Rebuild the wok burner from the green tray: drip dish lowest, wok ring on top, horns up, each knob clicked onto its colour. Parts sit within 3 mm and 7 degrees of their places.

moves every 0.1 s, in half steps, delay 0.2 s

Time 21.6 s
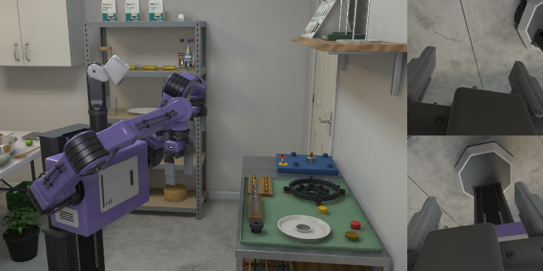C514 R486617560500600500450500413094e431575498 L498620722500600500450500413094e481554640

hold
R500496500 L500496500
R500484500e500484500 L500484500e500484500
R500468500e500468500 L500468500e500466500
R500450500e500452500 L500450500e500452500
R499440498e497446502 L499440498e497448500
R499438498e497444502 L499438498e497448500
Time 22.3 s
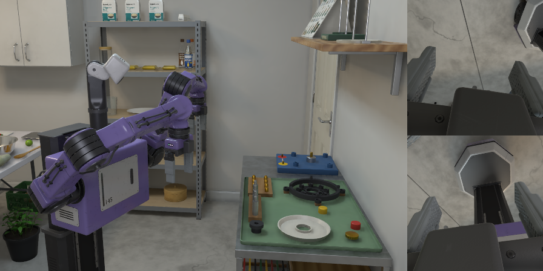C514 R486614560500600500450500413094e431573498 L498617722500600500450500413094e480552640

R500446500e498448501 L500444500e497448500
R500450500e500450500 L500448500e498450501
R500452500e500452500 L500452500e500450500
R500452500e500452500 L500452500e500452500
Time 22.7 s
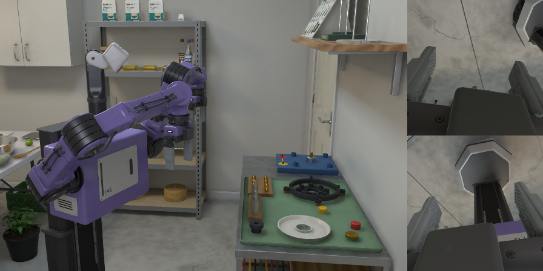C514 R486603560500600500450500413094e431563498 L498607722500600500450500413094e480542640

R500452500e500452500 L500452500e500452500
R500454500e500452500 L500454500e500452500
R500458500e500454497 L500460500e503452500
R500472500e504464495 L500472500e506460501
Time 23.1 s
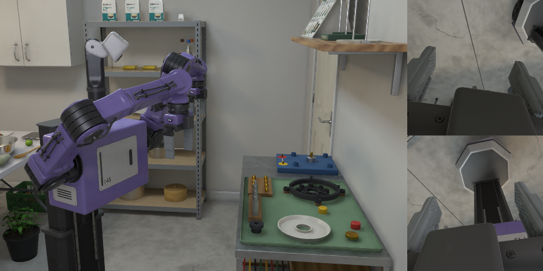C514 R486595560500600500450500413094e431554498 L498598722500600500450500413094e480533640

hold
hold
R500498500
hold
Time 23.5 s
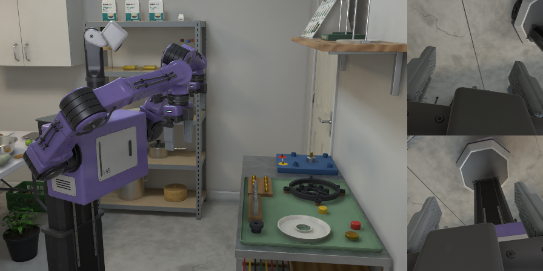C514 R486589560500600500450500413094e431547498 L498592722500600500450500413094e481526640

hold
hold
hold
L504500499501500502500
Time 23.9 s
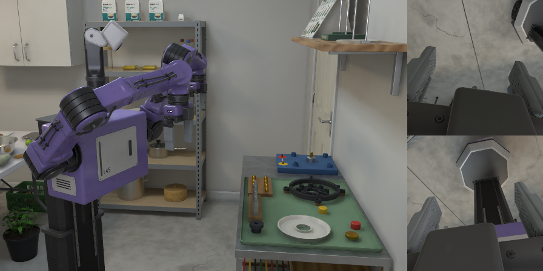C514 R486589560500600500450500413094e431547498 L498592722500600500450500413094e481526640

L516502499502500506500
L534504496504502509500e512506496
L550508492506502513500e515508497
L570512488509504516500e521510495
L587518481511504519500e530516494
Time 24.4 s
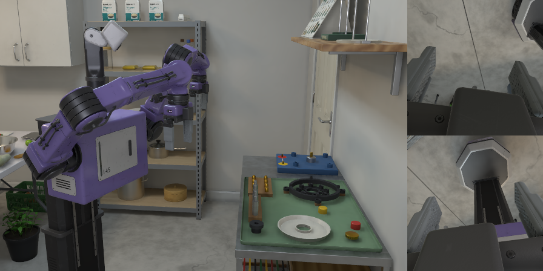C514 R485589560500600500450500413094e431547498 L500593721497600501450499413094e482527640

L603526472515504521500e534520493
L619534461519506521500e538524491
L633542446520506518500e541526489
L644552431522508514500e544530486
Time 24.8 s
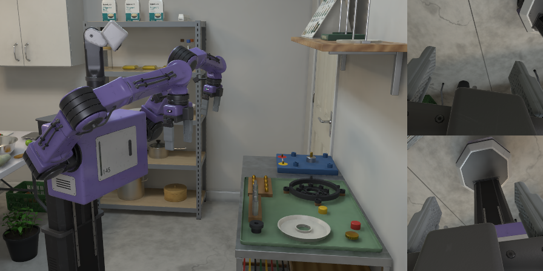C514 R486589560500600500450500413094e431547498 L515596718486599508448499414094e487530639

R499500498 L652562410524510510500e546534485
L656572391522510504500e545538483
L656580367520510498500e545540483
L651586346516510491500e542542483
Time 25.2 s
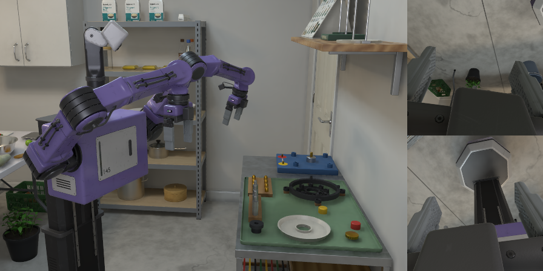C514 R486589560500600500450500413094e431547498 L540605707476594522444505417094e495535636

L641588325511508485500e539542482
L627586308504506478500e536544482
L612582294498502472500e533544484
L595572287489500471500e530544484
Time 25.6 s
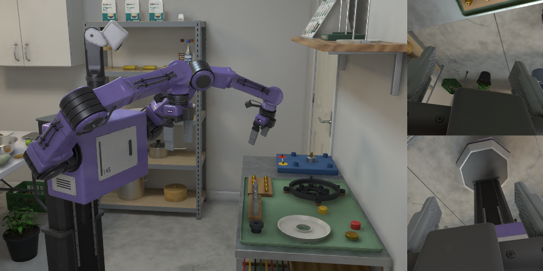C514 R486589560500600500450500413094e431547498 L567620680480592534440516422094e503543633

L579560286484494470500e527542486
L563546290478490472500e525540487
L550534299473486472500e522536489
L538520314470484475500e519532492
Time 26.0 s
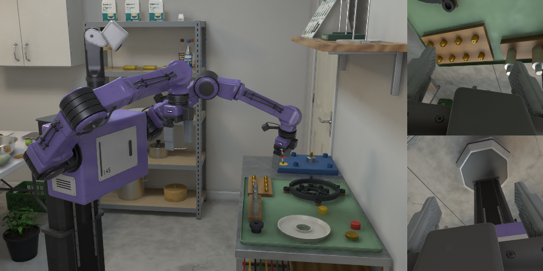C514 R486589560500600500450500413094e431547498 L585633643495595531443523421094e509551630

L528508331468482479500e515530494
L523498352467480481500e514528495
L516492374470478485500e510524498
L513488396472480488500e508518497
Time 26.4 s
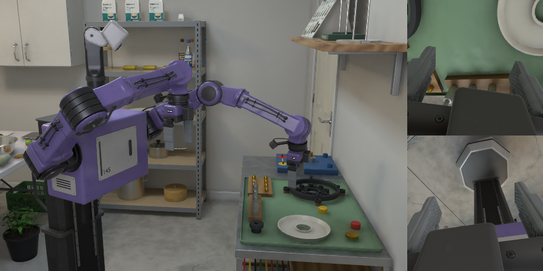C514 R486589560500600500450500413094e431547498 L592638609508598516454518413094e513558628

L510486417476482490500e508514497
L508486438481486494500e504512499
L506490459488492496500e504510499
L502496479492496499500
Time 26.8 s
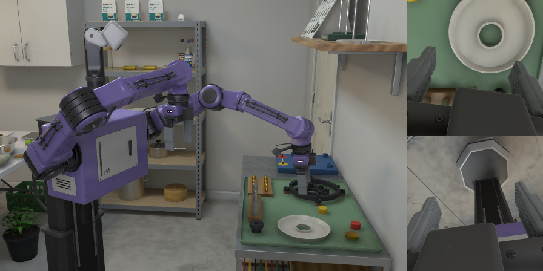C514 R486589560500600500450500413094e431547498 L595636589515599500467505406094e515562627

hold
hold
L500498500
hold
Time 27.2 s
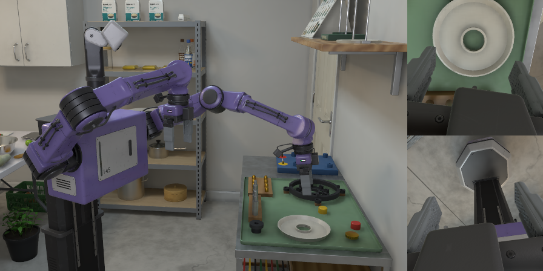C514 R486589560500600500450500413094e431547498 L596635583516599495471500404094e515563627

hold
R493496490500502500500 L500512500500500500482
R487494478500506500500 L500526500
R472488453500514500500 L498554501
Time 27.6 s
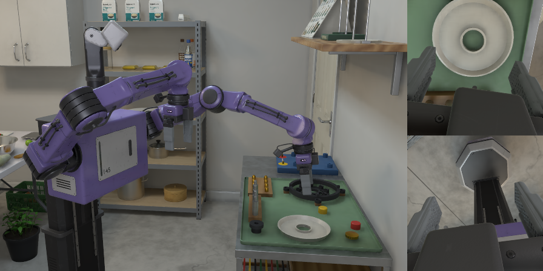C514 R486589560500600500450500413094e431547498 L596635583516598495471500404094e515563627

R457482432500522500500 L499576498
R446478413500530500500 L499598498502500499500
R441480402500536500500 L499604498
R439484399500540500500 L500596500
